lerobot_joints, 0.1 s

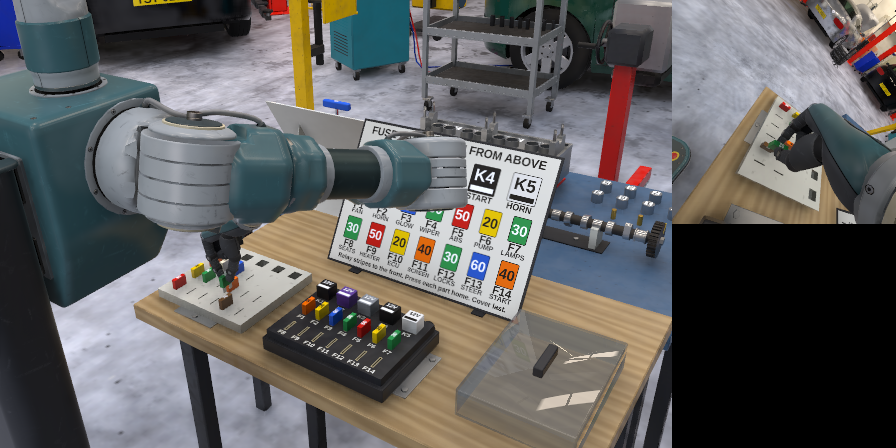R joints 74 21 -107 108 66 -36 3, 369 140 950, 0 1 -100, 1 100 1, 0, tips 15 37 124, 17 56 125, 6 44 64, -10 40 57, -22 41 52. Torso joints 834. Base. Camera -364 -674 1610, 70 53 -47, 59 -81 -4
{"j1.pos": 74.2, "j2.pos": 21.4, "j3.pos": -106.6, "j4.pos": 107.7, "j5.pos": 66.1, "j6.pos": -36.5, "j7.pos": 3.3, "grip.pos": 0, "thumb_x.pos": 15.4, "thumb_y.pos": 36.6, "thumb_z.pos": 123.8, "index_x.pos": 16.9, "index_y.pos": 55.9, "index_z.pos": 125.5, "middle_x.pos": 6.3, "middle_y.pos": 43.6, "middle_z.pos": 64.2, "ring_x.pos": -9.8, "ring_y.pos": 40.5, "ring_z.pos": 57.2, "little_x.pos": -21.6, "little_y.pos": 40.9, "little_z.pos": 52.0, "t1.pos": 833.6, "forward.pos": 0.0, "left.pos": 0.0, "turn_left.pos": 0.0}

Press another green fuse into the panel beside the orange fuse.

{"j1.pos": 75.6, "j2.pos": 30.1, "j3.pos": -108.7, "j4.pos": 112.7, "j5.pos": 69.2, "j6.pos": -34.5, "j7.pos": -2.4, "grip.pos": 0, "thumb_x.pos": 16.3, "thumb_y.pos": 45.7, "thumb_z.pos": 121.1, "index_x.pos": 18.1, "index_y.pos": 46.8, "index_z.pos": 122.3, "middle_x.pos": 6.3, "middle_y.pos": 43.5, "middle_z.pos": 63.1, "ring_x.pos": -9.9, "ring_y.pos": 40.5, "ring_z.pos": 57.0, "little_x.pos": -21.3, "little_y.pos": 41.3, "little_z.pos": 51.4, "t1.pos": 832.8, "forward.pos": 0.0, "left.pos": -0.1, "turn_left.pos": 0.0}
